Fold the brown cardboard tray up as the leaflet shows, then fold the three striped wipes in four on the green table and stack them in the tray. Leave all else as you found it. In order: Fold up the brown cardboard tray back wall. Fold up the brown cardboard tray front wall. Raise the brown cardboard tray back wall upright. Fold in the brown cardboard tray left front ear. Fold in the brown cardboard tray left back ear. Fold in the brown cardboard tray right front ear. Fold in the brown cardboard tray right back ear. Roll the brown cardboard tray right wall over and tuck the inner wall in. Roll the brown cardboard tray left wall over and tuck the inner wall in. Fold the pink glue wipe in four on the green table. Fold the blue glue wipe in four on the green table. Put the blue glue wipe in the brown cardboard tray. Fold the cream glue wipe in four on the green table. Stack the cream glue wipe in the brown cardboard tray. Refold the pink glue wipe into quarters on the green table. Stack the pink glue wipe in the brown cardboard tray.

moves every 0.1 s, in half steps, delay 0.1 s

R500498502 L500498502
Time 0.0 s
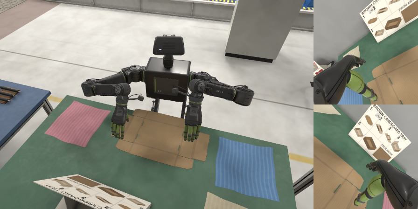C547 R451721414500600501479501402096t515488623i521606624m504606625r487607622l472604602e395700476 L535699396499600500520500598096t515512623i521394624m504394625r487393622l472396602e610682435

B496502498
B486506494
R503496505 B472512488
B459518483
B451522480
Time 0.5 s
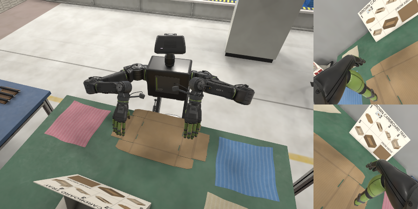C547 R452722423500600501476501403096t515488623i521606624m504606625r487607622l472604602e398700483 L536700402500600500523500597096t515512623i521394624m504394625r487393622l472396602e612681438

B448523478
B449523478
B454521480
B462517484
L498500498 B474511489
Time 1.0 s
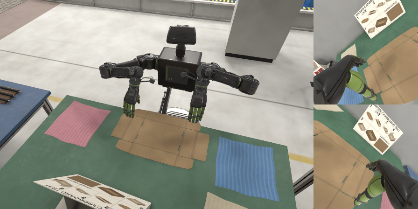C547 R464721452500600501469501405096t515488623i521606624m504606625r487607622l472604602e414700516 L546699426499600500530500595096t515512623i521394624m504394625r487393622l472396602e623682454

B488505495
hold
hold
hold
hold
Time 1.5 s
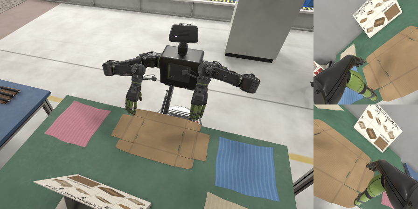C547 R465721456500600501467501405096t515488623i521606624m504606625r487607622l472604602e418700524 L547700429499600500532500595096t515512623i521394624m504394625r487393622l472396602e626682458

hold
hold
hold
hold
hold
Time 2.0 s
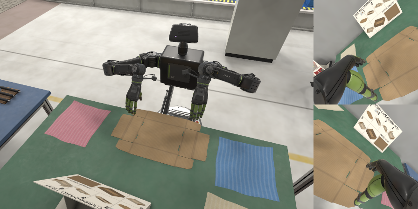C547 R466721457500600501467501405096t515488623i521606624m504606625r487607622l472604602e418700524 L548699429499600500532500595096t515512623i521394624m504394625r487393622l472396602e626682458

L498502502500508500500t500497501i500503501m500504500r500504500l500502501
L492508500500516500500t500489501i500512501m500512500r500512500l500509505
L487516495500524500500t500488501m500512500r500512500l500508504
L483520494500530500500t500494500i500505500m500505500r500505500l500507503
L481522494500534500500t500496500i500503500m500504500r500504500
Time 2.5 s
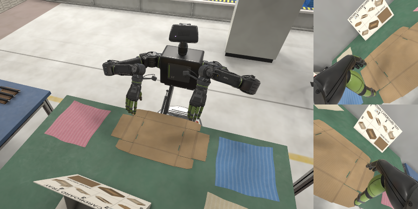C547 R466721457500600501467501405096t515488623i521606624m504606625r487607622l472604602e418700524 L545702428500600500544500590081t515501625i521406626m504405625r488405622l472404607e627684458

L479524493500534502500t500492501i500505500m500503500
L479522493500534502500t500498500i500503500m500503500
L481522494500534500500t500490500i500503500m500502500
L481522494500534500500t500503499i500498500m499500500
L481524494500534502500m500499500
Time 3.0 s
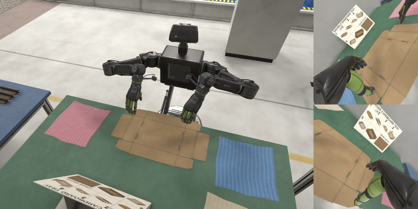C547 R466721457500600501467501405096t515488623i521606624m504606625r487607622l472604602e418700524 L540709426500600501571500571070t515494625i521410626m504408625r488407622l473409608e626690456

L481522494500534502500m500499500
L481522494500534500500e488516491
L479522493500534500500e486514491
L479524493500534500500e486516491
L481522494498534502500
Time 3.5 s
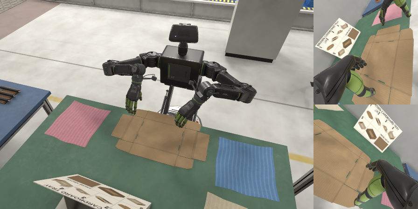C547 R466721457500600501467501405096t515488623i521606624m504606625r487607622l472604602e418700524 L534716424500600501590500544076t515499624i521408626m504407625r488407622l473409608e624695453

L481522494498534502500
L481522494500534500500
L480522496500534500500
L481522494500534500500
L481522494500534500500
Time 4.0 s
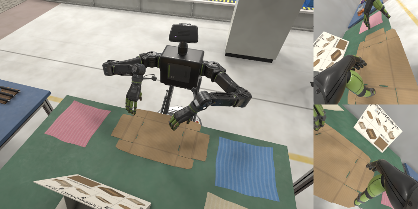C547 R466721457500600501467501405096t515488623i521606624m504606625r487607622l472604602e418700525 L529722422500600500599500513076t515499624i521408626m504407625r488407622l473409608e618701450

L481522494500534500500
L481524494500534500500
L481528494500532500500
L481534494498530500500
L483550494498526500500
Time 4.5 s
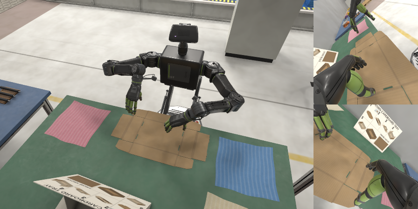C547 R466721457500600501467501405096t515488623i521606624m504606625r487607622l472604602e418700525 L523730419500600500598500482076t515499624i521408626m504407625r488407622l473409608e608705447

L487564495500518500500e482528498
L491560496500512500500
L494544499500508500500
L496522501
hold
